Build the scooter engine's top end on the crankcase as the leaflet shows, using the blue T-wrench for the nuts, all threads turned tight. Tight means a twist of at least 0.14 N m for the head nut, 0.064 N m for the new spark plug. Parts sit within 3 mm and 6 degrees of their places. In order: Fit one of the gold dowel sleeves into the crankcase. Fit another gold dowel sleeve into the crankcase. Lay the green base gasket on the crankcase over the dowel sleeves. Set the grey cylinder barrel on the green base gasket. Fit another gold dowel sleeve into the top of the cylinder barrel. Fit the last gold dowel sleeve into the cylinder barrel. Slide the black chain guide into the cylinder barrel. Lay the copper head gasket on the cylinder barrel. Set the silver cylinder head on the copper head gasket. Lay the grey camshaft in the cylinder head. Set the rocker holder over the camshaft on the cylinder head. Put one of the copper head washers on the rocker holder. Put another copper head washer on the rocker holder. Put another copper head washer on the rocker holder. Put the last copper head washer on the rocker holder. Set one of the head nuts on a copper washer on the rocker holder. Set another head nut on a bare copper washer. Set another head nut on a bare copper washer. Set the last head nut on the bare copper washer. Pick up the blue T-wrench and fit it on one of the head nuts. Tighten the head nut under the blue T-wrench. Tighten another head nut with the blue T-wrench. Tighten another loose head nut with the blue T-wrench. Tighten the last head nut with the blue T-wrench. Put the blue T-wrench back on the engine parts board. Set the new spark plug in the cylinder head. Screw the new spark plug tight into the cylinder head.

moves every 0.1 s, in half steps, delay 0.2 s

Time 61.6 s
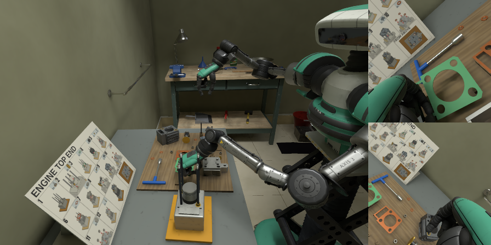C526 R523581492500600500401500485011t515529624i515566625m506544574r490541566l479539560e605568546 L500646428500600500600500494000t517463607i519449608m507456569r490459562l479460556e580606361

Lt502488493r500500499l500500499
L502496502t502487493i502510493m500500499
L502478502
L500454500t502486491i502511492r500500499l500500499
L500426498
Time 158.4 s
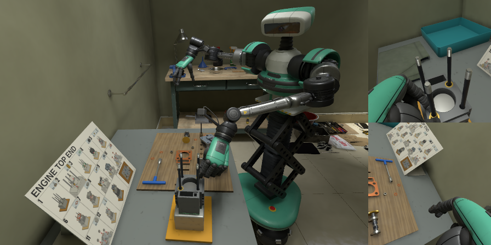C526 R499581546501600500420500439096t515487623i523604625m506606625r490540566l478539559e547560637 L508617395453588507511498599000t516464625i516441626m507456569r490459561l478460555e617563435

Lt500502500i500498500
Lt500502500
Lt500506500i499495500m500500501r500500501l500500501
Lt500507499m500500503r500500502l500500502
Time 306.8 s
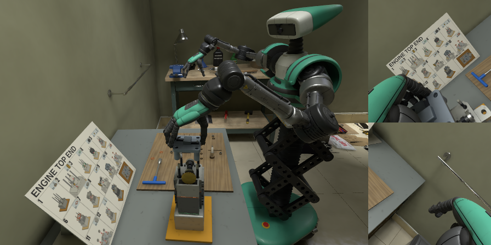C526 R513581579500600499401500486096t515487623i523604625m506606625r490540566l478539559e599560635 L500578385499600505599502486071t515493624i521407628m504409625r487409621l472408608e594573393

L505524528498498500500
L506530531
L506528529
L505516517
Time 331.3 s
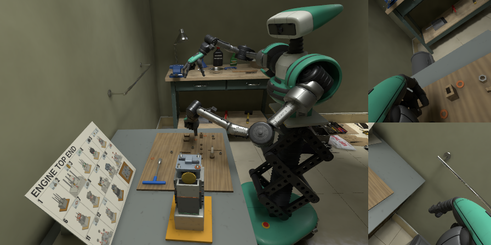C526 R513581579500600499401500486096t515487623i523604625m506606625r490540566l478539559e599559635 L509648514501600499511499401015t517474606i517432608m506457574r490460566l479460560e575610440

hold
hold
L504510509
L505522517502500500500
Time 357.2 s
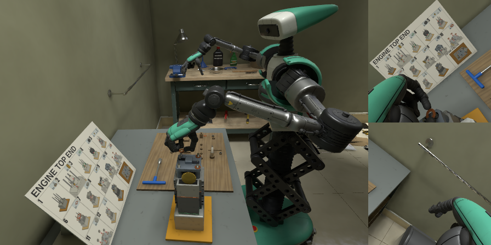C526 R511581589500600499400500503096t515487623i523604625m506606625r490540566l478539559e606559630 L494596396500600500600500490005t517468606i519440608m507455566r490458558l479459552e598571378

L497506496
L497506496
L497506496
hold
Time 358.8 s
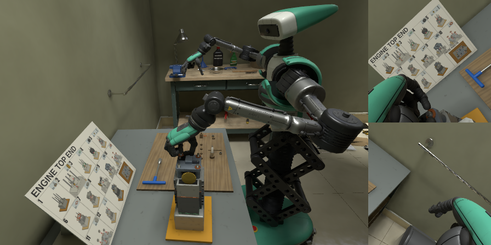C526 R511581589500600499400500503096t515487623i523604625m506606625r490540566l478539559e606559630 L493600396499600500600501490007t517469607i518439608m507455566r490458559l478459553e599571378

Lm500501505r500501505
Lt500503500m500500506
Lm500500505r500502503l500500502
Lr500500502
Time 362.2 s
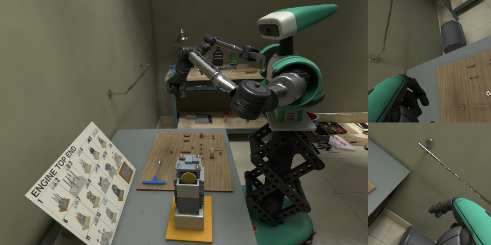C526 R511581589500600500400500503096t515487623i523604625m506606625r490540566l478539559e606559630 L494583485492597479536483408015t517475606i517432608m507456574r490460566l479461559e547556402

L580504613516546487500e464546568
L576498591516538489500e475542560
L566494571514532489500e481540552
L552492551513524491500e488532543
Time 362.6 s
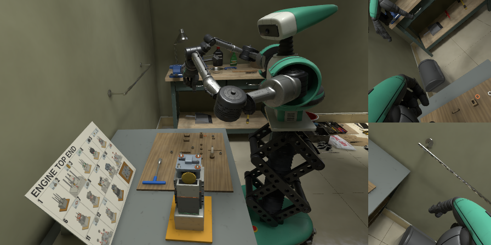C526 R511581589500600499400500503096t515487623i523604625m506606625r490540566l478539559e606559630 L514584515496600492496492400015t517475606i517432608m507456574r490460566l479461559e535568422

L535496534509516494500e493524530
L520496519506510497500
hold
L502500500
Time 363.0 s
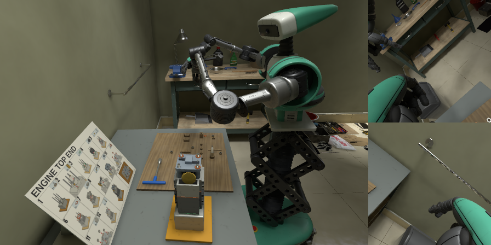C526 R511581589500600499400500503096t515487623i523604625m506606625r490540566l478539559e606559630 L522583524499600499482499402015t517475606i517432608m507456574r490460566l479461559e533573429

hold
hold
hold
Le501472485
Le503444471
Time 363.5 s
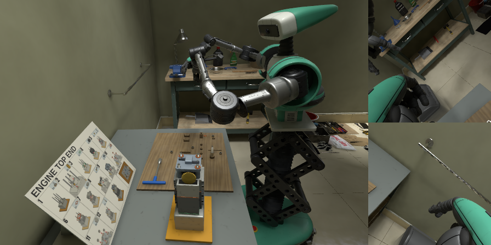C526 R511581589500600499400500503096t515487623i523604625m506606625r490540566l478539559e606559630 L522583524500600500481500402015t517475606i517432608m507456574r490460566l479461559e533573429

Le505432471
Le507434474
Le510434478
L500498500502500498500e513434481
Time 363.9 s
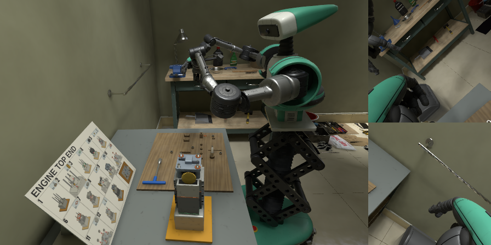C526 R511581589500600499400500503096t515487623i523604625m506606625r490540566l478539559e606559630 L522583524499600499481499402015t517475606i517432608m507456574r490460566l479461559e534560423

Le514436487
Re500498500 Le517436491
Le517438495
L500498500e520440496
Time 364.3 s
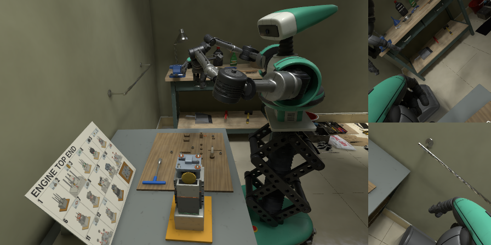C526 R511581589500600499400500503096t515487623i523604625m506606625r490540566l478539559e606559630 L522583524500600500481500402015t517475606i517432608m507456574r490460566l479461559e536549421

Le521438502
L500500500500498500500e521444504
Le513464506
hold
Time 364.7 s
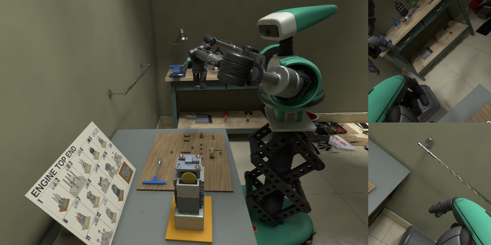C526 R511581589500600499400500503096t515487623i523604625m506606625r490540566l478539559e606559630 L522583524500600500481500402015t517475606i517432608m507456574r490460566l479461559e540536421

hold
hold
L500518498
L502542500
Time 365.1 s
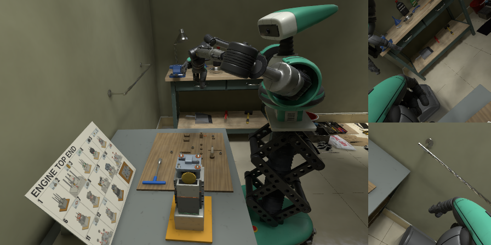C526 R511581589500600499400500503096t515487623i523604625m506606625r490540566l478539559e606559630 L522583524500600500482500402015t517475606i517432608m507456574r490460566l479461559e542531422

L502570500e490520502
L502588500e488528500
L502600500e485532505
Re498506500 L502606500e483534507
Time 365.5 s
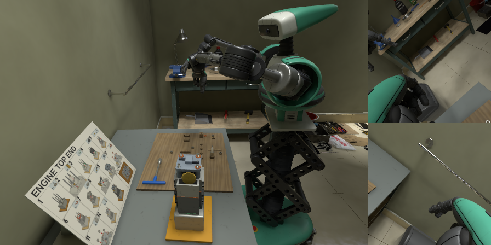C526 R511581589500600499400500503096t515487623i523604625m506606625r490540566l478539559e606559630 L522594524500600500482500402015t517475606i517432608m507456574r490460566l479461559e539536422

L502606500e482538514
L504608499e483538516
L502606500e485540517
L502606500e483544519
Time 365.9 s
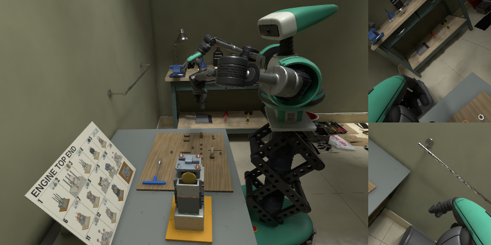C526 R511582589500600499400500503096t515487623i523604625m506606625r490540566l478539559e606560630 L523614524501600500481500402015t517475606i517432608m507456574r490460566l479461559e537542424

L502602498e485548519
L502596500e487548519
L502576498e491542516
L502552500e494528513
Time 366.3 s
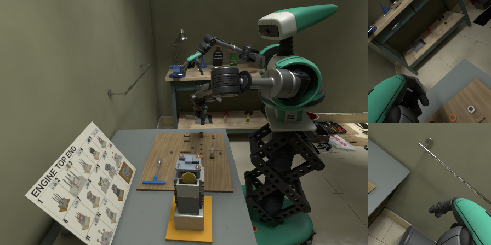C526 R511581589500600499400500503096t515487623i523604625m506606625r490540566l478539559e606560630 L523640524501600500481500402015t517475606i517432608m507456574r490460566l479461559e532554429

L500526500e498514509
Le500504500
hold
hold
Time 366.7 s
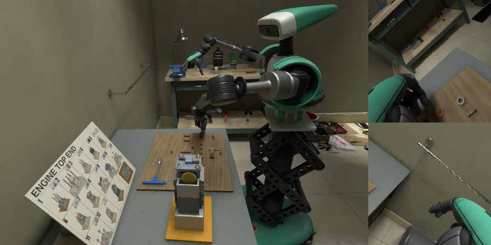C526 R511581589500600499400500503096t515487623i523604625m506606625r490540566l478539559e606560630 L523650524500600500481500402015t517475606i517432608m507456574r490460566l479461559e531558431

L505512507500502500500
L511528514
L509532515e494516523
L503530507e497514515
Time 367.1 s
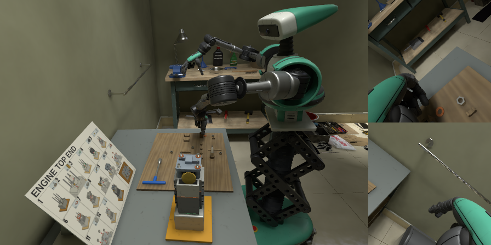C526 R511581589500600499400500503096t515487623i523604625m506606625r490540566l478539559e606560630 L524652525501600500481500402015t517475606i517432608m507456574r490460566l479461559e531560433

L502526502e498514511
L502520500e499512504
L500510500e500508500
Le500502500
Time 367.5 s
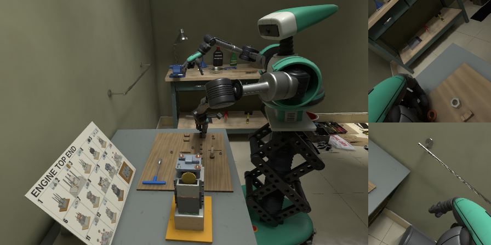C526 R511581589500600499400500503096t515487623i523604625m506606625r490540566l478539559e606560630 L525658527501600500481500402015t517475606i517432608m507456574r490460566l479461559e530563435

hold
Li500499501
Lt500497500i500502501
Lt500495500i500504501
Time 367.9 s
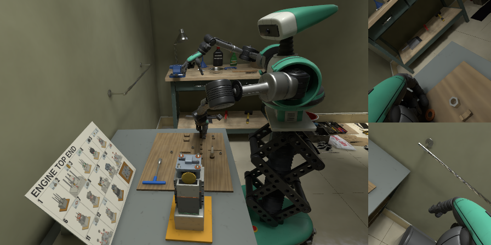C526 R511581589500600499400500503096t515487623i523604625m506606625r490540566l478539559e606560630 L525658527500600500481500402015t517475606i517433607m507456574r490459566l479461559e530563435

Li500505501
Lt500497500i500505500
Lt500498500i500505500
Lt500498500i500505500
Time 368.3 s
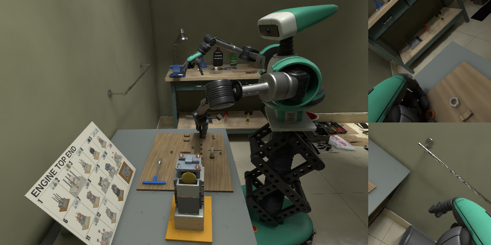C526 R511581589500600499400500503096t515487623i523604625m506606625r490540566l478539559e606560630 L525658527500600500481500402008t517470607i518438608m507456574r490460566l479461559e530563435

Lt500497500i500505501
Lt500501500i500501500
Lt501498498i501502498m500500499r500500499
Lt501495497i501505497m500500497r500500497l500500497
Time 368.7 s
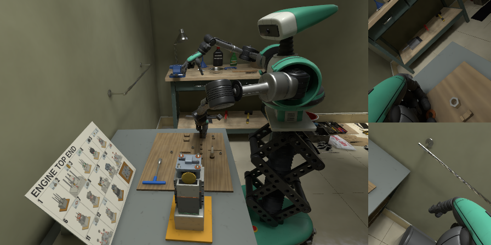C526 R511581589500600499400500503096t515487623i523604625m506606625r490540566l478539559e606560630 L525658527500600500481501402005t517469607i518441608m507456574r490460566l479461559e530563435

Lt501493497i501506497
Lt500494497m500500497r500500497
Lm500500497r500500497l501500498
Lm500500497l501499498
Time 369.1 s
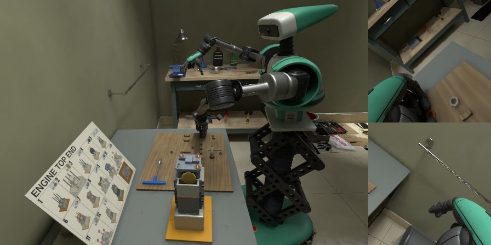C526 R511581589500600499400500503096t515487623i523604625m506606625r490540566l478539559e606560630 L525658527500600500481500402005t518468607i518440608m507456571r491460563l479461556e530563435

Lm500500497r499500497l500499498
hold
L502500498m500500497r500499497l500500498
L500494498
L500486498m500500497r500499498l500499498
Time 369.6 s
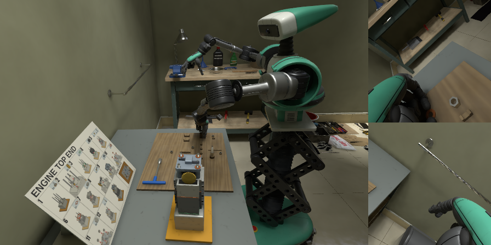C526 R511581589500600499400500503096t515487623i523604625m506606625r490540566l478539559e606560630 L525658527500600500481500402005t518468607i518440608m507456568r490460559l479460554e530563435

L500472498
L500462500m500500497r499499499l500499499
L500460500e502476491
L500466500e502478491
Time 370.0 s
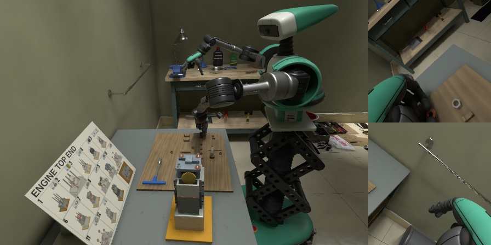C526 R511581589500600499400500503096t515487623i523604625m506606625r490540566l478539559e606560630 L525653527500600500481500402005t518468607i518440608m507455564r490458557l478459552e531560434

L500480500e501488496
Le500498500
hold
hold
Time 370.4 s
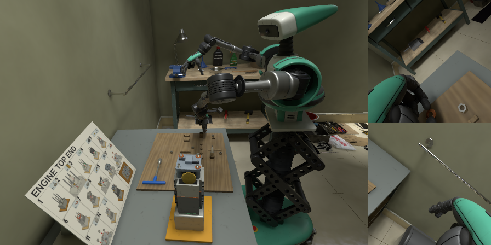C526 R511581589500600499400500503096t515487623i523604625m506606625r490540566l478539559e606560630 L525649527500600500481500402005t518468607i518440608m507456562r490458557l478458551e531557433

L500478502
L500454502
L498428500e509462482
L500410498500500498500e512452479
L500396500e514450479
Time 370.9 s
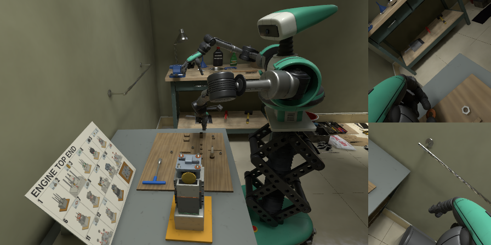C526 R511581589500600499400500503096t515487623i523604625m506606625r490540566l478539559e606560630 L525642527500600500481500402005t518468607i518440608m507456562r490458557l478458551e532552431

L500394500e516456479
L498392500e517460481
L496390501e518456486
L500392500e517464484
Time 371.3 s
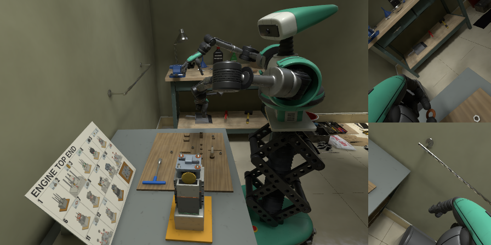C526 R511581589500600499400500503096t515487623i523604625m506606625r490540566l478539559e606560630 L525620527501600500481500402005t518468607i518440608m507456562r490458557l478458551e536542426

L500392498e518466486
L496396489500498500500e521466482
L491404473500496500500e525472471
L485434442500490498500e531488449
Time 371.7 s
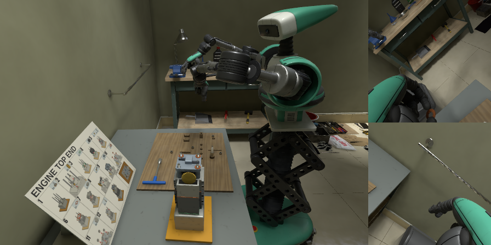C526 R511581589500600499400500503096t515487623i523604625m506606625r490540566l478539559e606560630 L524599527501600500481500402005t518468607i518440608m507456562r490458557l478458551e539536424

L479466412500486498500e539508427
L474486397500484498500e546520418
L474498395500482500500e550526421
L474502395498482500500e551532427
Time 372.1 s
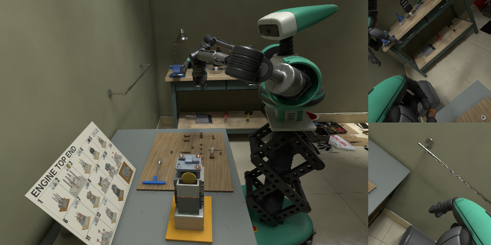C526 R511582589500600499400500503096t515487623i523604625m506606625r490540566l478539559e606560630 L521584512501600501489501401005t518468607i518440608m507456562r490458557l478458551e548535408

L474502397498482500500e553534435
L474502395498482500500
L474502395498482498500
L474502395498482498500
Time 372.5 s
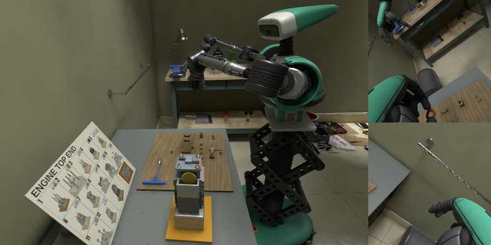C526 R511581589500600499400500503096t515487623i523604625m506606625r490540566l478539559e606560630 L515584489500600501503501400005t518468607i518440608m507456562r490458557l478458551e560542393

L472502395498482500500
L472502395498482500500
L474502395498482500500
L474502393498482500500
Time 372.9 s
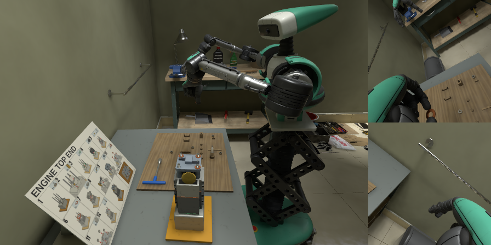C526 R511581589500600499400500503096t515487623i523604625m506606625r490540566l478539559e606560630 L509584467500600501517501401005t518468607i518440608m507456562r490458557l478458551e571552385

L472502393498482500500t499495497i502507496m500499500r500499499
L472502395498482500500
L472504395498482498500
L472502393498482498500
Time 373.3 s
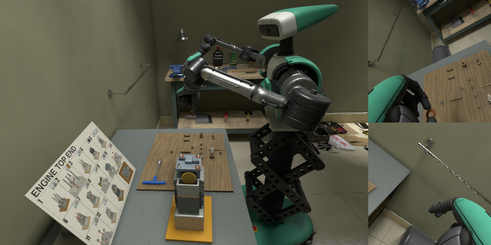C526 R511581589500600499400500503096t515487623i523604625m506606625r490540566l478539559e606560630 L504584444500600501530501405005t517468607i519440608m507455562r490457556l478458551e580559381

L474502393498482500500
L474500395498482500500
L472502395498482500500
L472502395498482500500
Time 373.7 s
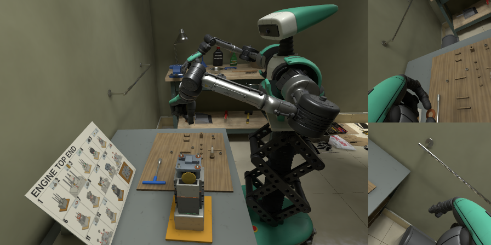C526 R511581589500600499400500503096t515487623i523604625m506606625r490540566l478539559e606560630 L498584421500600501543501410006t517468607i519440608m507455562r490457556l478458551e583561380

L472500395498482500500
L474500395498482500500
L474504397498482500500
L477518409498484500500
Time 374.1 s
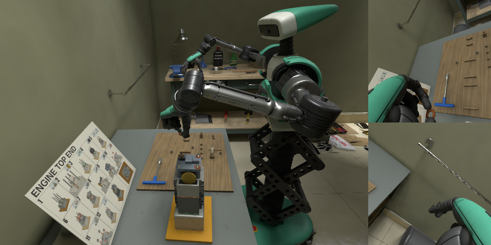C526 R511581589500600499400500503096t515487623i523604625m506606625r490540566l478539559e606560630 L493585398500600501554501416006t517468607i519440608m507455562r490457556l478458551e582560380

L480534426498488500500
L488544458496492501500
L495544485
L500528498
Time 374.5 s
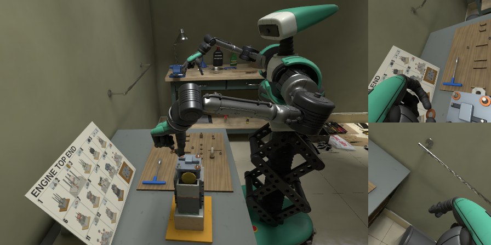C526 R511581589500600499400500503096t515487623i523604625m506606625r490540566l478539559e606560630 L488590380500600501563501422006t517468607i519440608m507455562r490457556l478458551e579559381

L500508502500500502500
L500500502
hold
L502500502
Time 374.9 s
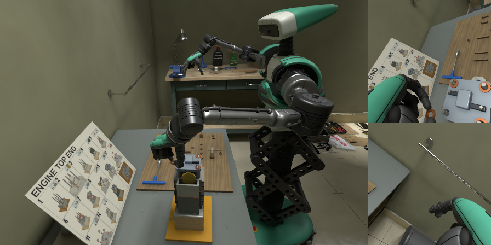C526 R511581589500600499400500503096t515487623i523604625m506606625r490540566l478539559e606560630 L488595379500600501564501423006t517468607i519440608m507455562r490457556l478458551e580560381

L509502504t501495498
L516506511
L521508512500500502500
L521508512
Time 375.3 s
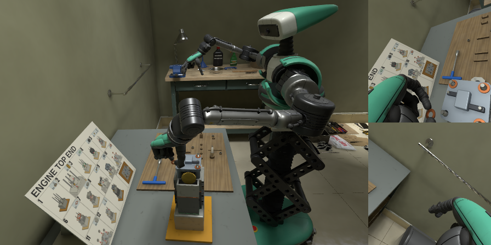C526 R511581589500600499400500503096t515487623i523604625m506606625r490540566l478539559e606560630 L489595380499600500563501423006t517468607i519440608m507455562r490457556l478458551e582561380

L514504508
Lt502495496
L498502500
L496506499
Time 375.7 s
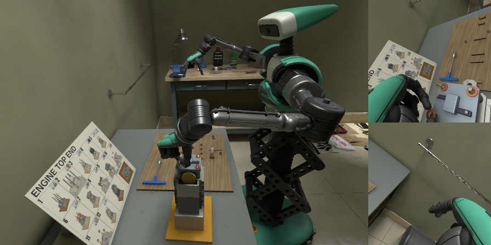C526 R511581589500600499400500503096t515487623i523604625m506606625r490540566l478539559e606560630 L493596382498600500564501423006t517468607i519441607m507455562r490457556l478458551e586563379

L494506501
L496506501
hold
hold
